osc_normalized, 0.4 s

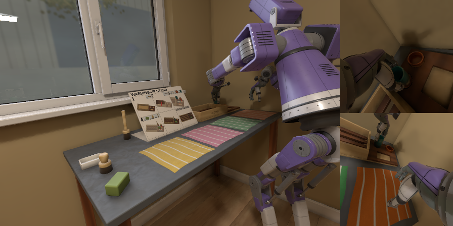R 440 -98 118, 0 0 -100, 100 -3 0, 74, tips 15 2 124, 24 91 125, 7 91 125, -10 40 66. L 711 88 82, 0 0 -100, -100 4 0, 47, tips 15 -13 124, 24 -75 126, 6 -75 124, -10 -43 56. Base. Camera -683 688 329, 97 -12 -21, -14 -99 -8

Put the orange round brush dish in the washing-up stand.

[0.000, 0.000, 0.000, 0.000, 0.000, 0.000, -0.55, 0.000, 0.000, 0.000, 0.000, 0.000, 0.000, 0.000, 0.000, 0.000, 0.000, 0.000, 0.000, -0.004, 0.003, -0.043, 0.000, 0.000, 0.000, 0.32, 0.000, 0.000, 0.000, 0.000, 0.000, 0.000, 0.000, 0.000, 0.000, 0.000, 0.000, 0.000, 0.000, 0.000, 0.000]
